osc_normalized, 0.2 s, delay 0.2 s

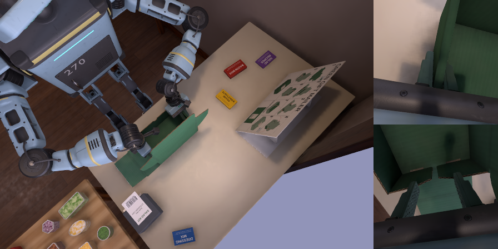R 473 -71 87, 1 0 -100, 100 -2 1, 57. L 480 168 29, 51 -1 -86, -1 -100 0, 10. Base. Camera 808 -20 1049, -28 16 -95, 68 73 -9

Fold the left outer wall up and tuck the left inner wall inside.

[-0.002, -0.054, 0.045, -0.006, 0.001, -0.120, 1.00, 0.000, 0.000, 0.015, 0.000, 0.000, 0.000, 0.84, 0.000, 0.000, 0.000]
